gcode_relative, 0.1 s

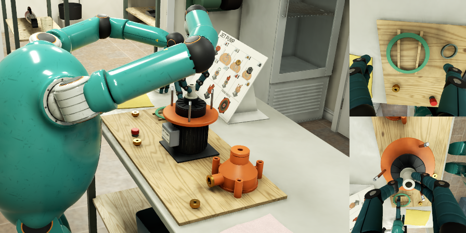R 461 -44 244, 0 0 -100, -100 0 0, 15, tips 0 -17 145, 12 15 146, -12 16 146. L 522 238 84, 0 2 -100, 1 -100 -2, 126, tips 0 84 140, 12 -83 141, -12 -82 142. Base. Camera -228 -1359 813, 39 82 -42, 91 -42 4

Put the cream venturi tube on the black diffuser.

T1 G91 G1 X0.0 Y0.0 Z0.0 A0.0 B0.0 C0.0 S0.5
